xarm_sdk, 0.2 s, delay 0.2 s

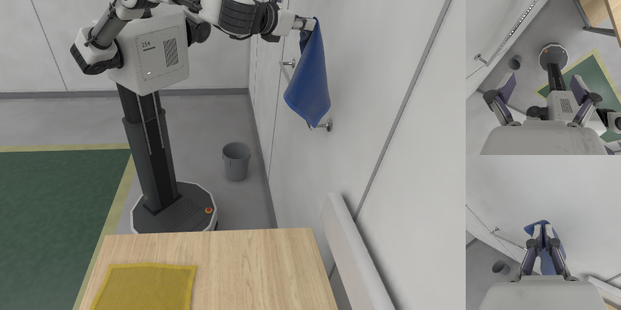R 732 49 1513, 25 95 -20, 96 -28 -10, 4. L 497 207 1503, 0 0 -100, 0 -100 0, 96. Camera 1106 -645 1699, -52 58 -63, 74 67 0
right.set_servo_cartesian([731.5, 49.1, 1513.1, -154.4, -77.1, 48.9])
right.set_gripper_position(39)
left.set_servo_cartesian([496.8, 207.5, 1503.5, -180.0, 0.1, 0.0])
left.set_gripper_position(850)

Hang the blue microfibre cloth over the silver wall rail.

right.set_servo_cartesian([731.9, 143.0, 1519.9, -145.3, -85.6, 43.6])
right.set_gripper_position(0)
left.set_servo_cartesian([496.9, 208.1, 1503.4, -180.0, 0.2, 0.0])
